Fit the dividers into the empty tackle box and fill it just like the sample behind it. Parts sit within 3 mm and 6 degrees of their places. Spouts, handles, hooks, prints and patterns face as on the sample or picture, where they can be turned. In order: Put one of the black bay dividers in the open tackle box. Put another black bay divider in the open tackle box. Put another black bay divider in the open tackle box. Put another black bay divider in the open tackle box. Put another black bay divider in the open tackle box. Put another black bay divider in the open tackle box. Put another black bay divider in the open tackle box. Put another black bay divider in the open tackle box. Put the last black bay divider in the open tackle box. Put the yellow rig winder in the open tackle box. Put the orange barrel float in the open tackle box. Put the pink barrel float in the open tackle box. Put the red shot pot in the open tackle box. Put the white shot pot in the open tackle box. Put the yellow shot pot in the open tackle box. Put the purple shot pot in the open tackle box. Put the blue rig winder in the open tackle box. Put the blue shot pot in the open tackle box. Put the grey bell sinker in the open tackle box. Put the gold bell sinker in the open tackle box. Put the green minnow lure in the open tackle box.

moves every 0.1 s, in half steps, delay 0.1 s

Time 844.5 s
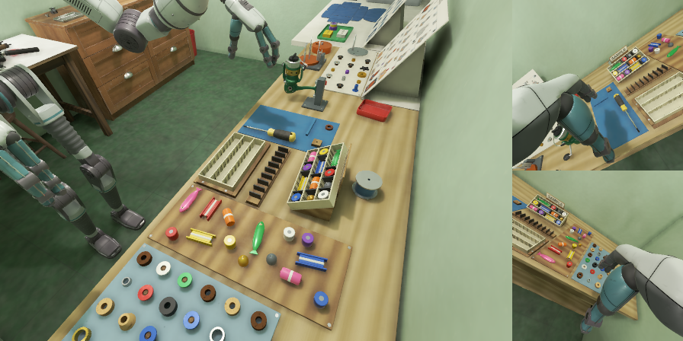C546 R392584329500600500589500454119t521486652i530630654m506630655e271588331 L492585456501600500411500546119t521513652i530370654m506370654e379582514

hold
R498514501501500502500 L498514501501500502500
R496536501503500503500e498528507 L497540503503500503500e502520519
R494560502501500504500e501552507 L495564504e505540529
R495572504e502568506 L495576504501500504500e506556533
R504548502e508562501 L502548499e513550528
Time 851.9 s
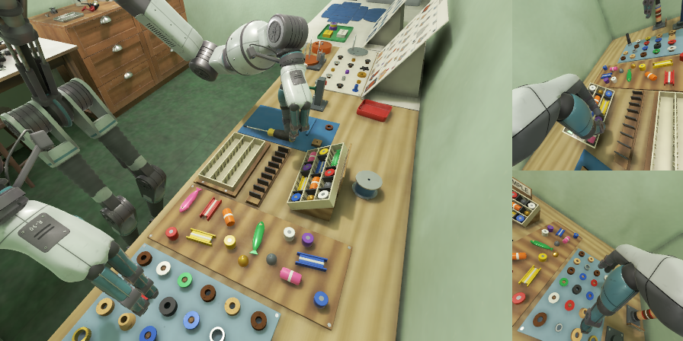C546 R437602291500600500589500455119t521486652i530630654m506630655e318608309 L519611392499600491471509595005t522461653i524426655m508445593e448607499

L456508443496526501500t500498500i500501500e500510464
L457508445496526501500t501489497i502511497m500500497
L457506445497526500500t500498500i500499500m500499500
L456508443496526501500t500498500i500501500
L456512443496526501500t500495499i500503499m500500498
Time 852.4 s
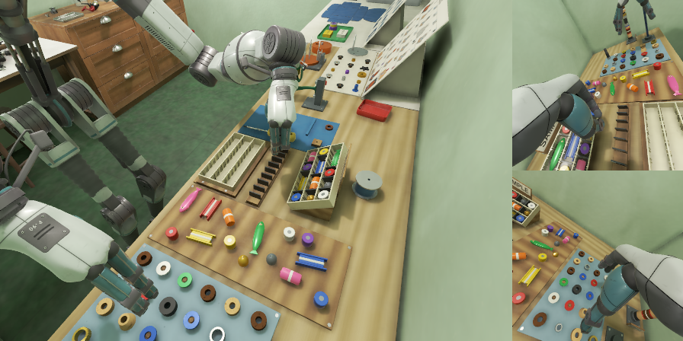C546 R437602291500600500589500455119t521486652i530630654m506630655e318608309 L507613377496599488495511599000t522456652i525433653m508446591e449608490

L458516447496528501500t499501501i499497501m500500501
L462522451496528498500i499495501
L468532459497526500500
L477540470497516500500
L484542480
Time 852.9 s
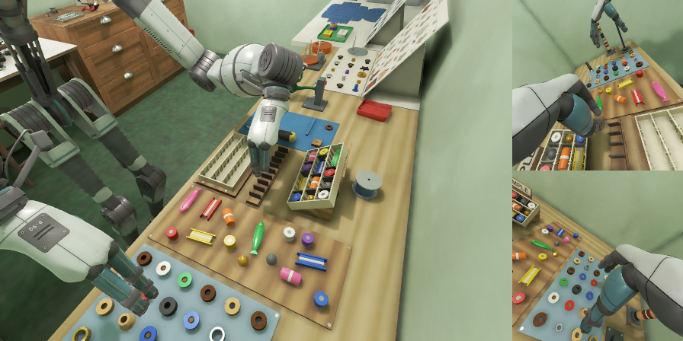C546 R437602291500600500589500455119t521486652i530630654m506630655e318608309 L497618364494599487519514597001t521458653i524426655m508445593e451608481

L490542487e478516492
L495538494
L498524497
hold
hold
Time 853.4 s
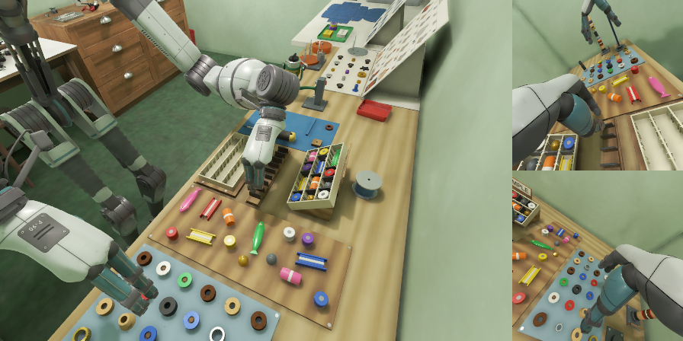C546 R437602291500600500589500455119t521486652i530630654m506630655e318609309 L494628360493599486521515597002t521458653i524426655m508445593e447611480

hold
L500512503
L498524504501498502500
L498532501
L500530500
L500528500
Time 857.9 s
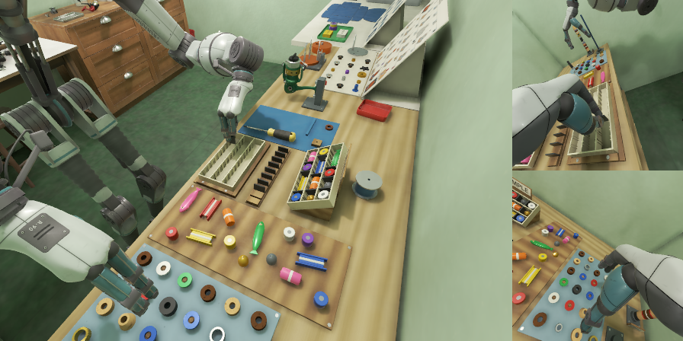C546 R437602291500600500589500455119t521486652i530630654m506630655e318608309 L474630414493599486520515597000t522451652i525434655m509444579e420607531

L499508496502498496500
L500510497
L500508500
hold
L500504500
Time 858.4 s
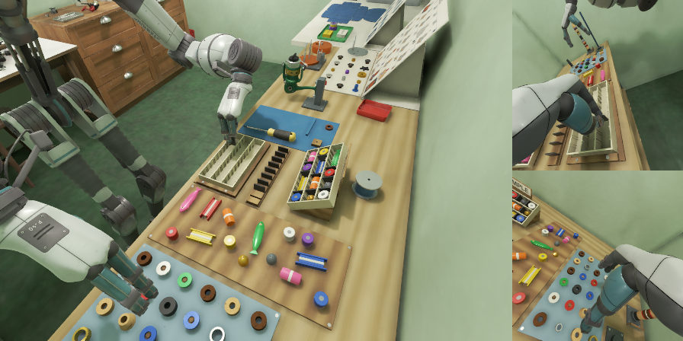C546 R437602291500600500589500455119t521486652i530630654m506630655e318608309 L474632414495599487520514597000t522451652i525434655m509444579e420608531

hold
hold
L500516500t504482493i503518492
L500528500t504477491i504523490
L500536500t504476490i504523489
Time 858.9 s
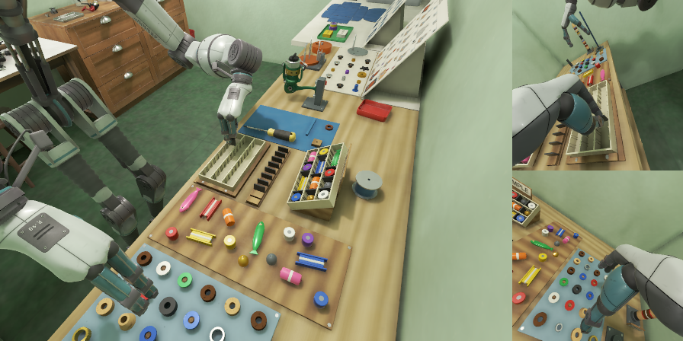C546 R437602291500600500589500455119t521486652i530630654m506630655e318608309 L474633414495599487520514597000t522451652i526434654m509444579e419608531

L500534500i504523489
L500524500
hold
hold
L500512500
L500516500
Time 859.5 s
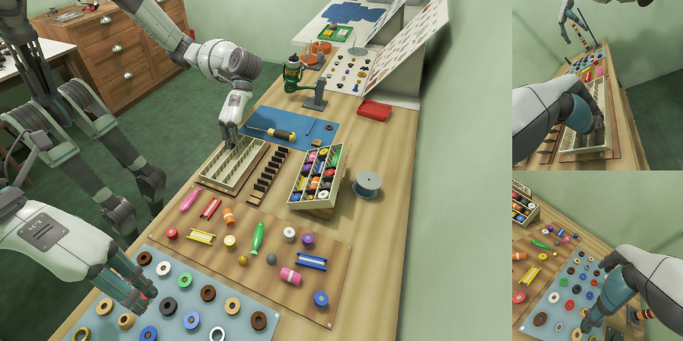C546 R437602291500600500589500455119t521486652i530630654m506630655e318608309 L474638414495599487520514597000t521450652i525434654m509444579e418609531

hold
hold
Lt503477491i504524489
hold
hold
L500518500
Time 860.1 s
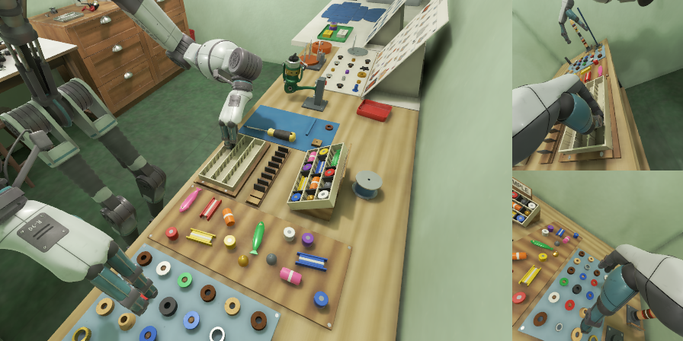C546 R437602291500600500589500455119t521486652i530630654m506630655e318608309 L474638414495599487519514597000t522449652i528433655m509444579e418609531

L499520498
L497520500
hold
L499520498
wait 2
L499522498
L499526498
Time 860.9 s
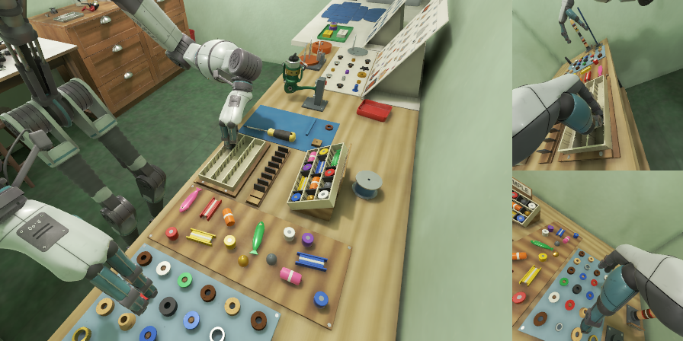C546 R437602291500600500589500455119t521486652i530630654m506630655e318608309 L474639414495599487519514597000t521449652i528434655m509444579e418609531

hold
hold
hold
L500524500
L500526500
hold
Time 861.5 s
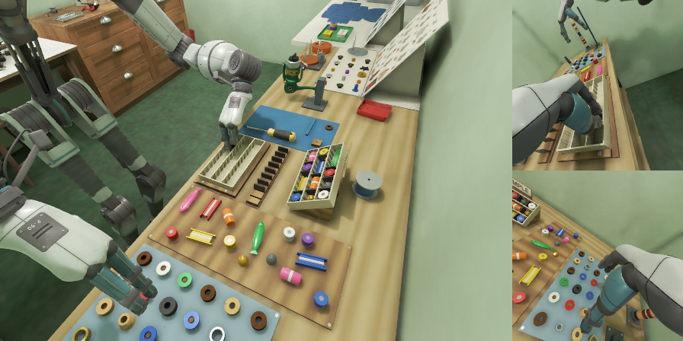C546 R437602291500600500589500455119t521486652i530630654m506630655e318608309 L474640414495599487519514597000t519448651i529434654m509444579e417609531

hold
L500506497
L499490498
L500488497
Le501502494
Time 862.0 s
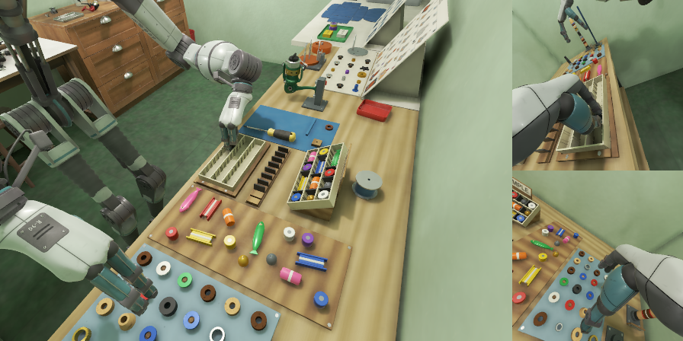C546 R437603291500600500589500455119t521486652i530630654m506630655e318609309 L474640414495599487519513597000t519448651i529434654m509444579e417609531

L500498500
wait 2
Lt504486495i500517493
Lt501497499i500504499
Lt500501500i500499500
hold
Li500499500
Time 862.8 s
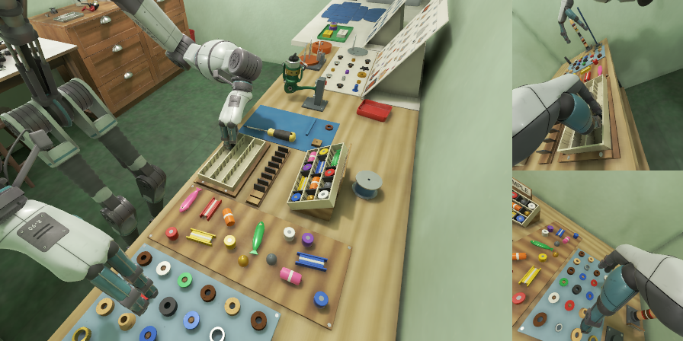C546 R437602291500600500589500455119t521486652i530630654m506630655e318608309 L474638414495599487519513597000t518450652i529433655m509444579e417609531

Lt500500499
Lt500503500i500497500
Lt500504500i500496499
Li500497499
Lt502503501i498497500m500501506
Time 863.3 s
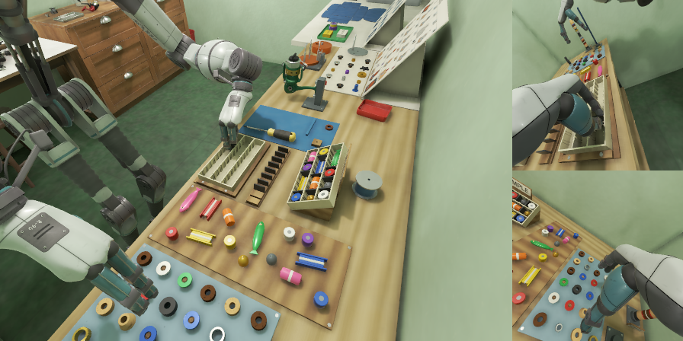C546 R437602291500600500589500455119t521486652i530630654m506630655e318608309 L474638414495599487520514597000t518453652i529430655m509444579e417609531

L500494500t502503501i497498501m500500507
L500474500t502503501i497498501m500500507
L504456492i497499500m499500507
L515456468t501502501m499501506
L528470442500502503500m500501505
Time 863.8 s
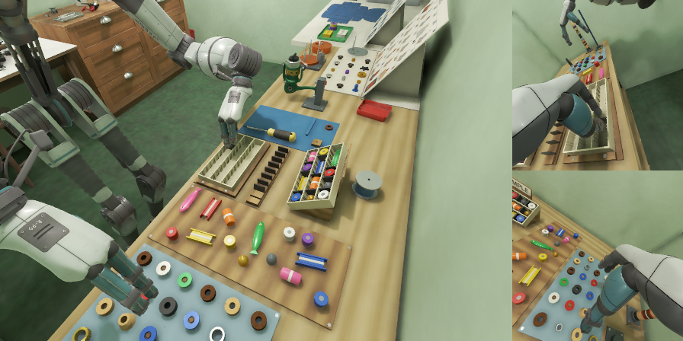C546 R437602291500600500589500455119t521486652i530630654m506630655e318608309 L474633413495599487520514597001t520457653i525426655m509444587e420608531

L543486415m500501503e557520414
L549496400e558522399
L550500395m500500501e555516396
L551498396e553508400
L551498399497500500500e551502399
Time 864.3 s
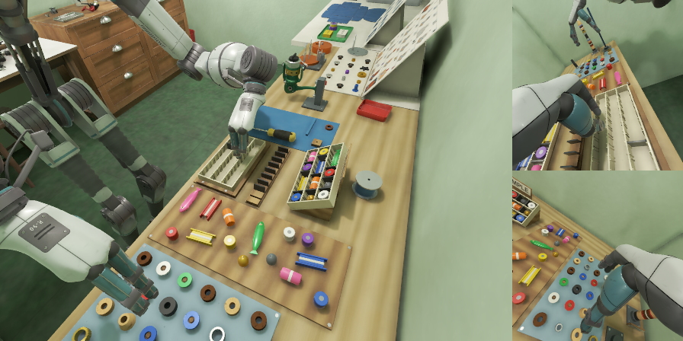C546 R437602291500600500589501455119t521486652i530630654m506630655e318608309 L485630392493599487520514597002t521459654i524426655m508446592e434612509

L547502402e544500404
L543506413e537496415
L532512431499500498500e527496433
L519520462e509500463
L507528487
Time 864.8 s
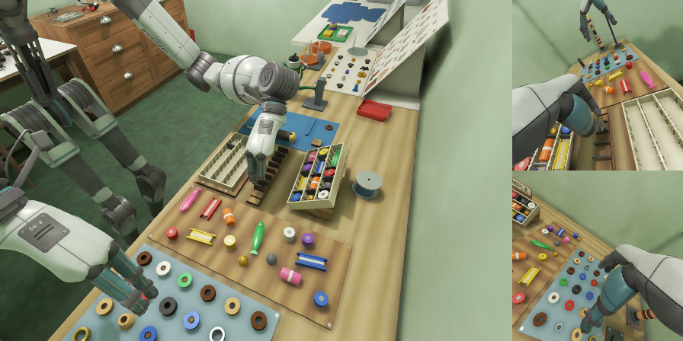C546 R437602291500600500589500455119t521486652i530630654m506630655e318608309 L496630368493599487521515597002t521459654i524426655m509446593e445611486

L502530499
L500528500
L498518501500500500500
hold
L501502502
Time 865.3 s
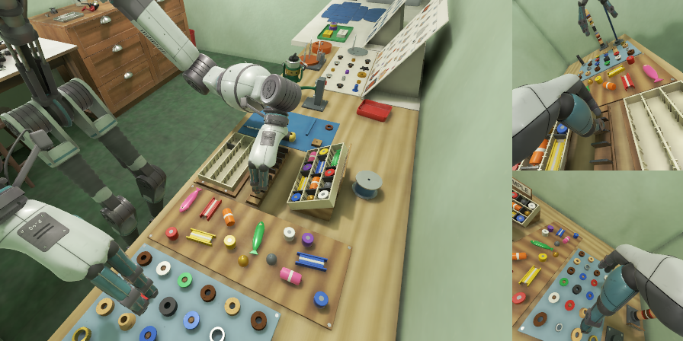C546 R437602291500600500589500455119t521486652i530630654m506630655e318608309 L497637366493599486521515597001t521457653i524426655m509446593e444612484

hold
hold
Lt500497500i500502500
Lt500495500i500504500
hold
Lt500495500i501504500
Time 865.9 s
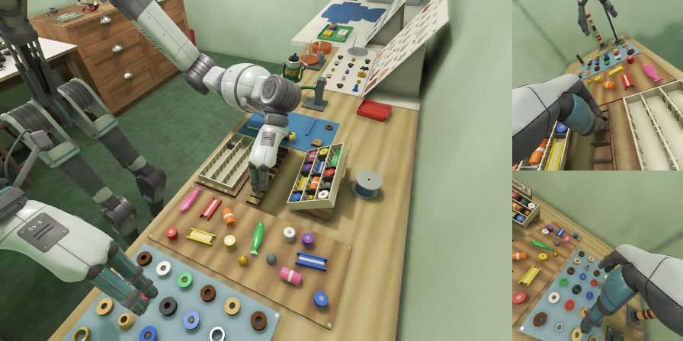C546 R437602291500600500589500455119t521486652i530630654m506630655e318608309 L497637367493599486521515597000t522454653i524428655m509446593e444612484

Lt500495500i501504500
Li501505500
Lt500495498i500505498
Lt501489495i501511495m500500496
Lt502483493i503516493
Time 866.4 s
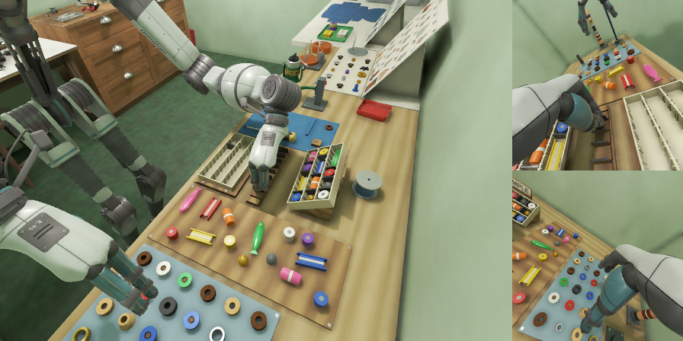C546 R437602291500600500589500455119t521486652i530630654m506630655e318608309 L497637367493599486521515597000t521451654i524431655m509446593e444612484

Lm500500496
L500490500m500500496
L500470500m500500496
L495456507m500500496
L486454521m500500496
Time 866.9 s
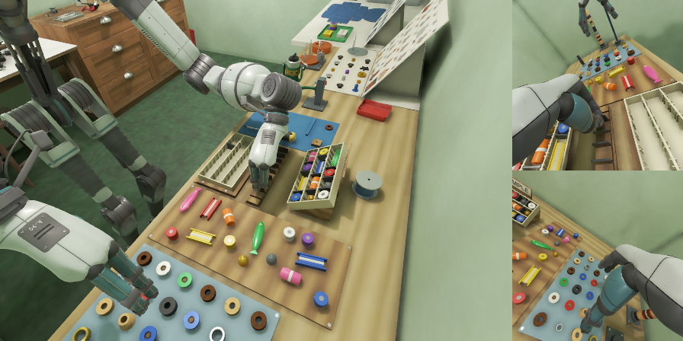C546 R437602291500600500589500455119t521486652i530630654m506630655e318608309 L497634367493599486521515597000t522449653i526432654m509445586e445612484

L468464543
L449480571m500500496
L433496593
L429502601e438508602
L428502600500502500500m500499498e434502600
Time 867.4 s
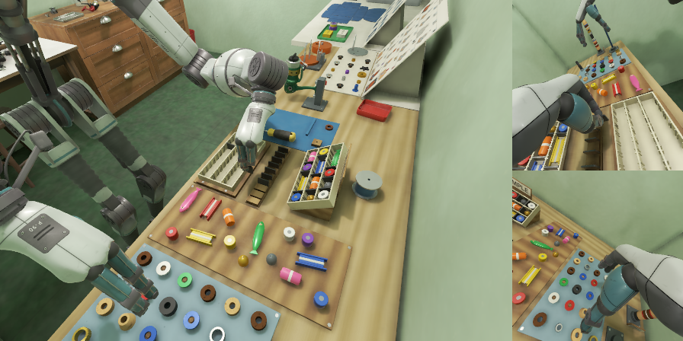C546 R437602291500600501589500455119t521486652i530630654m506630655e318608309 L487627380494599486521515597000t522449653i526432654m509445580e440612499

L430502598e435494602
L438506587e440488593
L454518564e451490567
L473520537
L490514516
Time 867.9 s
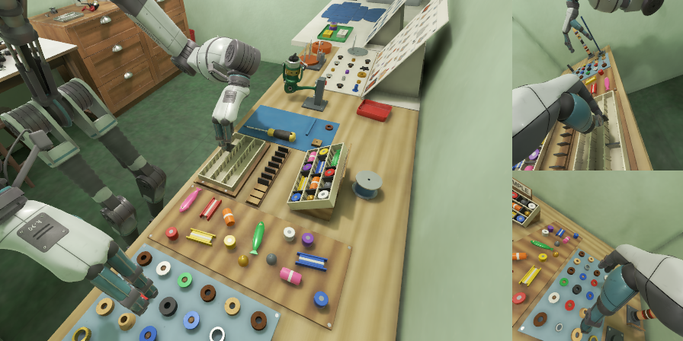C546 R437602291500600501589500455119t521486652i530630654m506630655e318608309 L471628403494599486521515596000t522449653i526432654m509444579e423611523

hold
hold
L500500500t503484494
L500502500
L500506500
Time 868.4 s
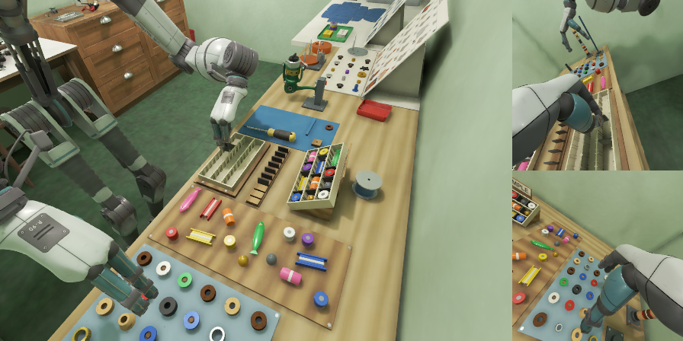C546 R437602291500600500589500455119t521486652i530630654m506630655e318608309 L470630405493599486521515597000t522449653i526432654m509444579e422611525

L503510500498500501500
L502512499
L502510499
hold
hold
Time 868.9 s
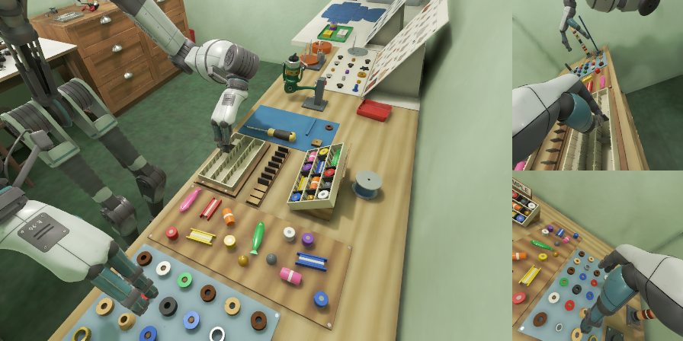C546 R437602291500600500589500455119t521486652i530630654m506630655e318608309 L470632405493599485521516596000t522449653i526432654m509444579e421611525

L500512500
L500522500t504478491i503521491
L500530500t504476490i503523490
L500532500
L500532500i502524489
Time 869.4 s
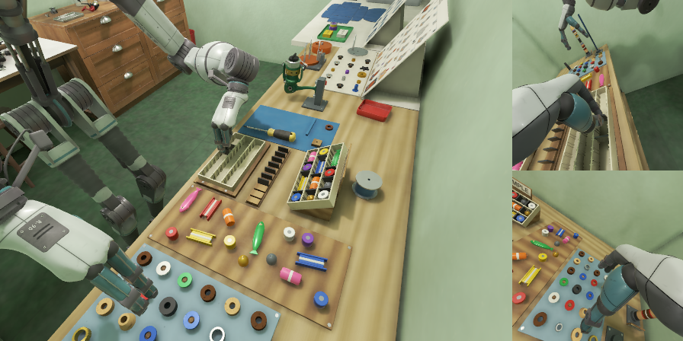C546 R437602291500600500589500455119t521486652i530630654m506630655e318608309 L470635405493599485521516596000t523449652i527432654m509444579e420611525

L497532500
L497532500
L500536500t503477490
L503538500
hold
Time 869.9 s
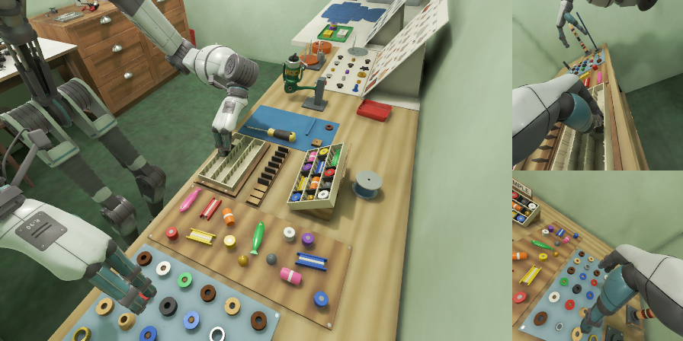C546 R436602292500600500589500455119t521486652i530630654m506630655e317608309 L469639405493599485521516596000t520447652i525432654m509444579e418612525

hold
L503522498
L503520498
L503504498
L503490498e502502496
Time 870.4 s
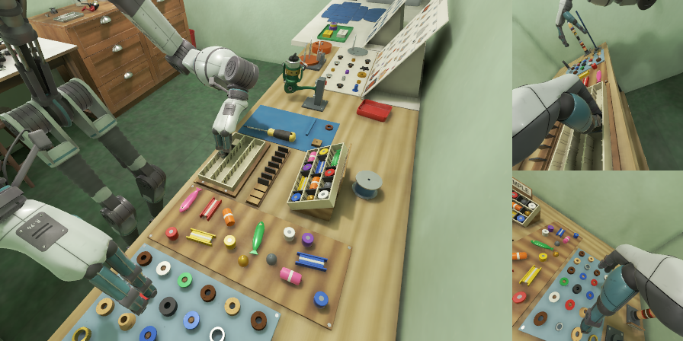C546 R437602291500600500589500455119t521486652i530630654m506630655e318609309 L469640405493599485521516596000t519447651i525432654m509444579e418612525

L503488498
hold
hold
hold
Lt504483494i503518493
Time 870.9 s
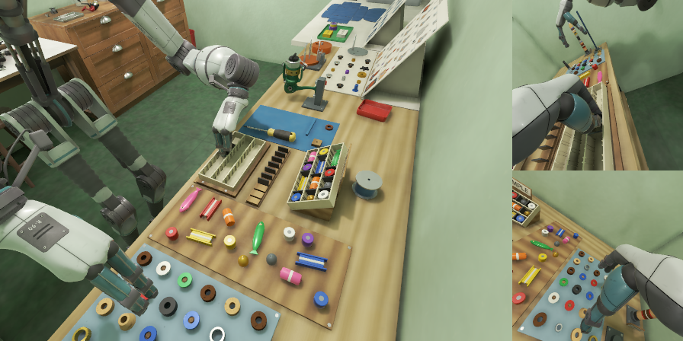C546 R437602291500600500589500455119t521486652i530630654m506630655e318608309 L470638405493599485521516596000t519448652i525432654m509444579e418612525

Lt501494498i501506498
Lt500501500i500499500
L501500502
Li500499500
Lt500500499
Lt500502500i499498500
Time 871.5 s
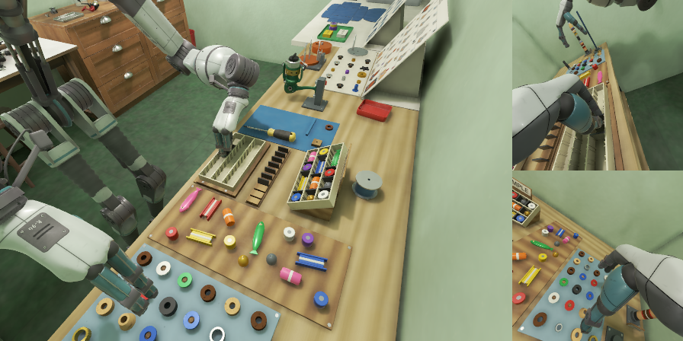C546 R437602291500600500589500455119t521486652i530630654m506630655e318608309 L470638405493599485521516596000t518450652i525430655m509444579e419612525

Lt500503499i499497499
Lt500503500
Lt501503500i500498500m500500502
L500496500t502504501
L500476500t502504502m500501508
L503458495m500501505
